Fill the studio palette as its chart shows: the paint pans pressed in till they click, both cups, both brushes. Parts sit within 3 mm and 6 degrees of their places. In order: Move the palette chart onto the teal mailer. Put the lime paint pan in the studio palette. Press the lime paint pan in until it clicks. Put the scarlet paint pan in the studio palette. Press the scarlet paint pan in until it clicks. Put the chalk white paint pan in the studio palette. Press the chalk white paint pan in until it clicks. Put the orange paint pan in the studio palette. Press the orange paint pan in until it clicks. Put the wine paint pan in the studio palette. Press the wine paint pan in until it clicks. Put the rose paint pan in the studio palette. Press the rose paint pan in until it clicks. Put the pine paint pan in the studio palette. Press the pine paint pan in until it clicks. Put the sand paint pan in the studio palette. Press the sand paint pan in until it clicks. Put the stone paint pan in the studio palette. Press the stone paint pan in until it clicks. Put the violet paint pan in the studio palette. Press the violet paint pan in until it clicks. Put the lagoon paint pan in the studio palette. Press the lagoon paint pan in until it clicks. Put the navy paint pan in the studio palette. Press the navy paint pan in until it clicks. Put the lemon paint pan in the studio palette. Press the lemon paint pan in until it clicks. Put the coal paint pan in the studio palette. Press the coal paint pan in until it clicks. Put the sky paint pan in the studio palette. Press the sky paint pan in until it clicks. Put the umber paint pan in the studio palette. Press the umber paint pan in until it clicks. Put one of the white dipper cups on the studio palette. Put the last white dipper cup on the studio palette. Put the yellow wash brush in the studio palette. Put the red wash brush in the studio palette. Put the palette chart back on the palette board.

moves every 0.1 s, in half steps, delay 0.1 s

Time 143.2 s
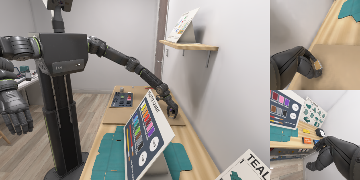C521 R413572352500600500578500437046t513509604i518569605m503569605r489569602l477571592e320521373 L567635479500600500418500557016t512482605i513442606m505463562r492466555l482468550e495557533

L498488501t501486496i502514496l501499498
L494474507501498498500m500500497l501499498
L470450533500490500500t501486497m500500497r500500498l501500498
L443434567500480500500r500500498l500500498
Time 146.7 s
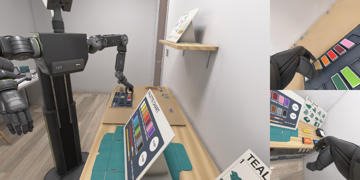C521 R413572352500600500578500437046t513509604i518569605m503569605r489569602l477571592e320521373 L490633569500600499400500498015t512481604i513443605m505462553r492465547l482465543e470517584

L504504501
hold
hold
hold
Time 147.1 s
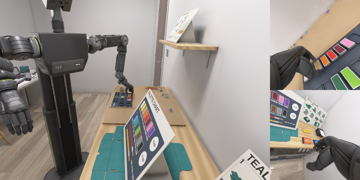C521 R413572352500600500578500437046t513509604i518569605m503569605r489569602l477571592e320521373 L490634569500600499400500498015t512481604i513444605m505462553r492465547l482465543e470518583

L499502502t502489498i501509498r500499500
L496500501t500496499i500503499r500499500
Lt500501500i500499500r500501500
Li500499500r500501500
Lt500502500i500498500
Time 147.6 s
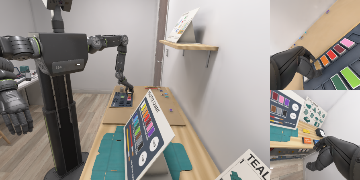C521 R413572352500600500578500437046t513509604i518569605m503569605r489569602l477571592e320521373 L490634569500600499400500498017t513482604i513443605m505462553r492464547l482465543e470518583

Lt500502500i500498500
Lt500505500i500494500m500500501r500500501l500501501
L498498501499500502500i500491500m500501505r500502502
L500486500500500506500i500493500m500500505r500501505l500502504
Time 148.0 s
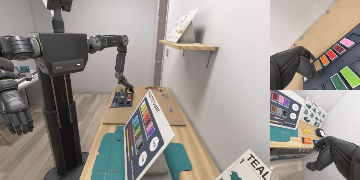C521 R413572352500600500578500437046t513509604i518569605m503569605r489569602l477571592e320521373 L490634569500600499400500498021t512485605i513440605m505462553r492465547l482465543e470518583

L496472501500500515500i500497500m500500505l500501503
L473468499501500527500m500500505r500500503l501501505
L450474495499502535500m500501504r500500502
L452502495500502531500l501500503
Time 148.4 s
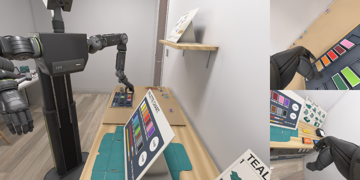C521 R413572352500600500578500437046t513509604i518569605m503569605r489569602l477571592e320521373 L489631569493600500400493498027t512488605i513433605m505463560r492466552l482467547e468513584

L468526498r500500502
L486530498l500500501
Lr500500502
L493514502
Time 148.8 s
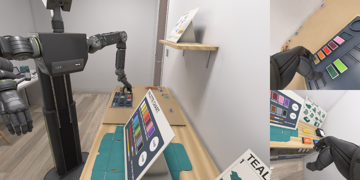C521 R413572352500600500578500437046t513509604i518569605m503569605r489569602l477571592e320520373 L484631568482598500402482499027t512488605i512432604m505464562r492466554l482467550e468511584

L493506502i501502502
L495504503498500506500
L495504503i501503502
Li501504501
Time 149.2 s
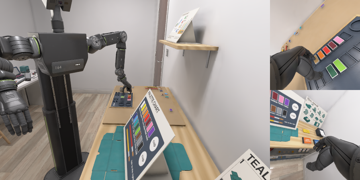C521 R413572352500600500578500437046t513509604i518569605m503569605r489569602l477571592e320521373 L483630568482598500402482499028t512488605i512431605m505464562r492466556l482467550e468511584

hold
Li501505500
hold
L496506501t500502500i502504500
L496490501
L497472505499494502500
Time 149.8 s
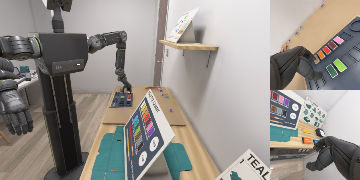C521 R413572352500600500578500437046t513509604i518569605m503569605r489569602l477571592e320521373 L483630568481598500402481499028t512489605i512431606m505464562r492466556l482467550e468510584

L504450530501472498500i500501500
L513436561502444492500i499498500
L520440596503422488500i499497500e447446513
L526452621504410486500e441464519
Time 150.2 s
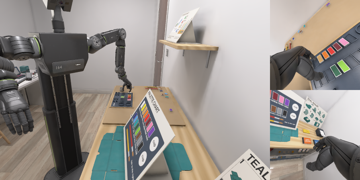C521 R413572352500600500578500437046t513509604i518569605m503569605r489569602l477571592e320521373 L484624572482598498403482487028t512490605i513434606m505464562r492466556l482467550e465504585

L529470640506406487500e444486522
L530482649507406489500e462502519
L534494652509406490500e487514511
L534504652511406490500
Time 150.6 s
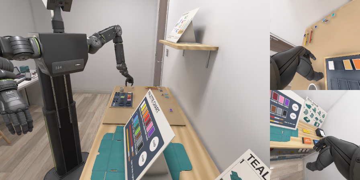C521 R413572352500600500578500437046t513509604i518569605m503569605r489569602l477571592e320521373 L489618592491599493419489442030t512490605i513432606m505464562r492466556l482467550e456500588

L535514648513406491500
L533526639514408493500
L529538615512422495500
L522548589511440497500
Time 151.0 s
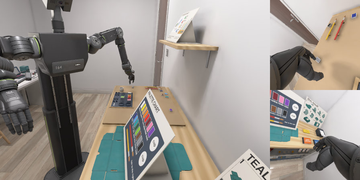C521 R413572352500600500578500437046t513509604i518569605m503569605r489569602l477571592e320521373 L494620615498600496458495410030t512490605i513432606m505464562r492466556l482467550e461505587

L515540554507464498500
L507524529
L501510511504492499500
hold
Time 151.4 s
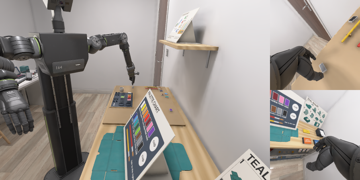C521 R414572352500600500578500437046t513509604i518569605m503569605r489569602l477571592e320521373 L498626626500600499483499402030t512490605i513432606m505464562r492466556l482467550e468514584

hold
hold
L496528501499502502500t500497500i500502500
L496552501t500495500i500505500
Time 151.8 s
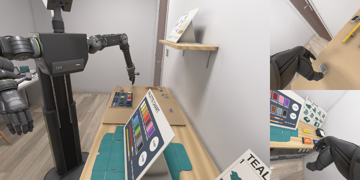C521 R413572352500600500578500437046t513509604i518569605m503569605r489569602l477571592e320521373 L498626627500600500484500401030t512490605i513432606m505464562r492466556l482467550e469515584

L496558501t500495500
L496546499t500495500i500506500
Lt500496500i500507500
Lt500496500i500507500
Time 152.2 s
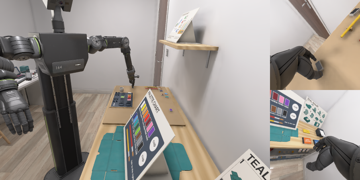C521 R413572352500600500578500437046t513509604i518569605m503569605r489569602l477571592e320521373 L497634627499600500483499401022t512485605i513437606m505464562r492466556l482467550e472522582

L498502499t500496500i500507499
Lt500496500i500508499
Lt500497499i500506498
Lt501491498i501510497m500500499r500500498l500500499
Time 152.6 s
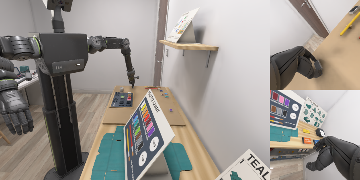C521 R413572352500600500578500437046t513509604i518569605m503569605r489569602l477571592e320521373 L497635627499600500483500401016t513483605i513443606m505464562r492466556l482467550e473524582

L498498499t501486497i502514496m500500497l500500498
L498488499t501484497r500500497l501500498
L497472495500504500500m500500497l501500498
L487448463500526500500m500500497r500500498l501500498
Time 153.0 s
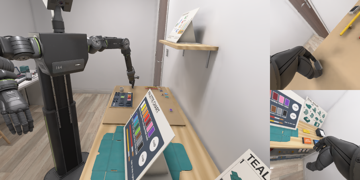C521 R413572352500600500578500437046t513509604i518569605m503569605r489569602l477571592e320521373 L497635627499600500483500401015t513482605i512445605m505464560r492466553l482467548e473523582

L477430423500552500500t501486497r500500498l500500498
L466430379500574500500m500500497r500500498l500500498
L461442345499582498500
L456460325499584498500m500500498r499500498l500500498
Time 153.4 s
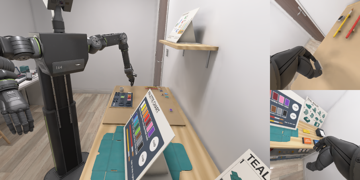C521 R414572352500600500578500437046t513509604i518569605m503569605r489569602l477571592e320521373 L494626618498600501463500407015t513482605i512444605m505463556r492466551l483467546e466512585

L456474316497582497500
L455484312496580499500m500499498r500499498l500499498
L455492312496580499500
L453502311496580499500
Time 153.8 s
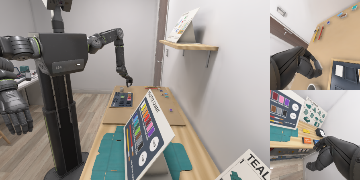C521 R413572352500600500578500437046t513509604i518569605m503569605r489569602l477571592e320521373 L488621591499600502427501432015t513482605i512444605m505463554r492466549l482467544e460506587

L453510313496580499500
L453518322498580499500r499499499l500499499
L456526333498578499500
L463538362498564499500
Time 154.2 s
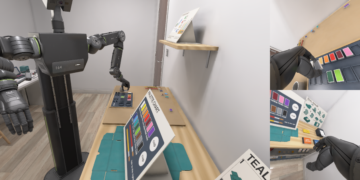C521 R413572352500600500578500437046t513509604i518569605m503569605r489569602l477571592e320521373 L481622562500600502405500468015t513482605i512444605m505462553r492465548l482466543e465512586

L470546395498548501500
L480542437498528501500
L488532468
L495518488498506499500
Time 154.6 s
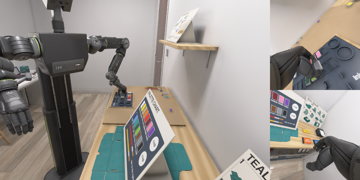C521 R413572352500600500578500437046t513509604i518569605m503569605r489569602l477571592e320521373 L476628543500600501400500498015t513482605i512444605m505462553r491465547l482465543e473525582

L497508497
hold
hold
hold
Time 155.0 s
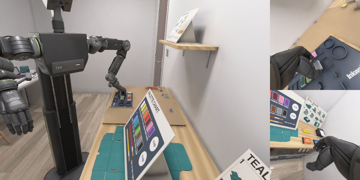C521 R413572352500600500578500437046t513509604i518569605m503569605r489569602l477571592e320521373 L475631542500600501400500500015t513482605i512444605m505462553r491465547l482465543e475527580

L498504501498502501500
L497510503
L497516503
L499518504
L502514501
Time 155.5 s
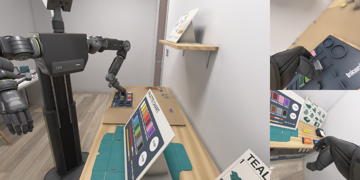C521 R413572352500600500578500437046t513509604i518569605m503569605r489569602l477571592e320521373 L475632542499600500400499501015t513482605i512444605m505462553r491465547l482465543e475528580

L506508502
L504504501t500486497r500499499
hold
hold
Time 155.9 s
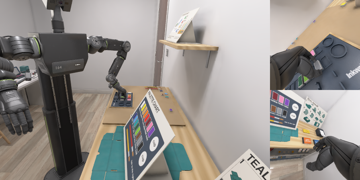C521 R413572352500600500578500437046t513509604i518569605m503569605r489569602l477571592e320521373 L476634542500600500400500501016t512482605i512445605m505463553r491464547l482465542e475529579

hold
L499502502t500489498i502510498
L498502501t500496499i501503499
Lt500501500i500499500
L498502501t500501500i500498500
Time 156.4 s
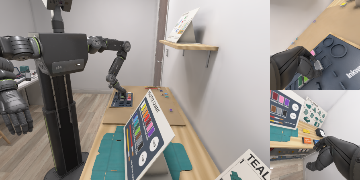C521 R413572352500600500578500437046t513509604i518569605m503569605r489569602l477571592e320521373 L476634542500600500400500501017t512483605i513444605m505463553r491464547l482465542e475529579

Lt500502500i500498500
L498500501t500502500i500498500
Lt500505500i500493500m500500501r500501501l500500501
L498498501499500502500t500506500i500489500m500501505r500503503l500501503
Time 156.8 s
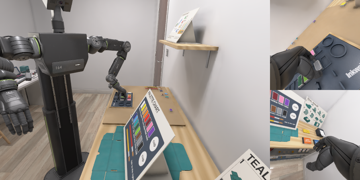C521 R413572352500600500578500437046t513509604i518569605m503569605r489569602l477571592e320521373 L475634542499600500400499501020t512485605i513442605m505463553r491464547l482465542e476529579

L499484502500500506500t500503500i500490500m500501506r500500504l500502505
L496472501500500515500i500496500m500501506r500501503l500501503
L473468499501502527500t500499500i500501500m500500504r500500505
L449476499501502535500m500500503l500500501
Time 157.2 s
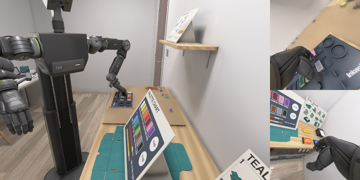C521 R413572352500600500578500437046t513509604i518569605m503569605r489569602l477571592e320521373 L475631542495600500400495501028t512489605i513432605m505464560r492466551l481467547e474527580

L449502499500500529500r500500504
L465526501499500518500
L484530500l501500501
Ll501500501
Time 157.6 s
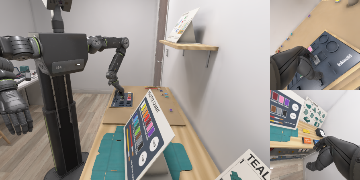C521 R413572352500600500578500437046t513509604i518569605m503569605r489569602l477571592e320521373 L469630541482598500402482501028t512488605i512432605m505464562r492466555l481467547e473523582

L493516504l500500501
L495506505l500500501
L495504505i502503502l500500501
Li502504502
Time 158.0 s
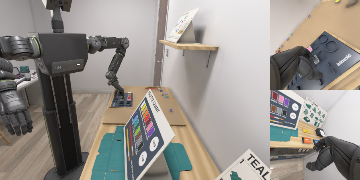C521 R413573352500600500578500437046t513509604i518569605m503569605r489569602l477571592e320521373 L468630541482598500402482502028t512488605i511431605m505464562r492466555l482467549e473523582

hold
Li502505501l500500501
Li502506500
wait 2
Li502507500
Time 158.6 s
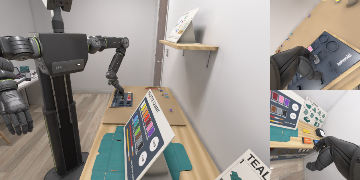C521 R413572352500600500578500437046t513509604i518569605m503569605r489569602l477571592e320521373 L468630542481598500402481501028t512488605i512431606m505464562r492466555l482467550e472522582

Li502508499
L496496501
L496480501
L495454503501500488500i500503500
L493432502501500465500i499497501
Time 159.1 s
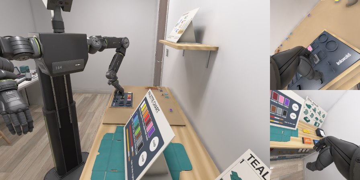C521 R413572352500600500578500437046t513509604i518569605m503569605r489569602l477571592e320521373 L468630542480598500402480501025t512488605i514438605m505464562r492466555l482467550e472522582

L493436502499500458500i498495501
L496456501i499496500
hold
L500492500
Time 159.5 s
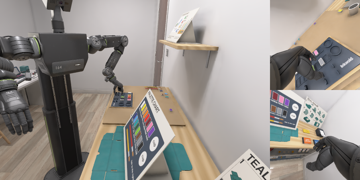C521 R413572352500600500578500437046t513509604i518569605m503569605r489569602l477571592e320521373 L467620542497600500400497502026t512488605i513434606m505464562r492466555l482467550e470519584

hold
hold
hold
hold
L498500501 B499501499
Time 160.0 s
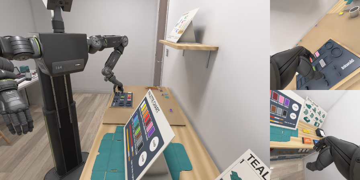C521 R413572352500600500578500437046t513509604i518569605m503569605r489569602l477571592e320521373 L468619542499600500400499502027t512488605i513434605m505464562r492466555l482467550e470519584

B494506496
B485515489
B475526482
B466535475
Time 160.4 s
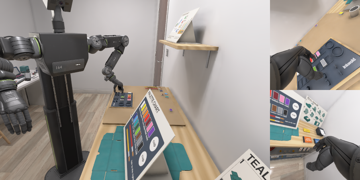C521 R410573355500600501576501435046t513509604i518569605m503569605r489569602l477571592e318521378 L468619544499600500400499504027t512488605i513434605m505464562r492466555l482467550e471519586

B460541471
B457544469
B458544469
B461541471
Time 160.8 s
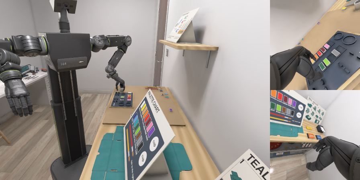C521 R397572380500600500571500429046t513509604i518569605m503569605r489569602l477571592e308521406 L471619563499600500401499512027t512488605i513434605m505464562r492466555l482467550e477519601

B466536475
B473528481
B483518488
L499498496501500498500
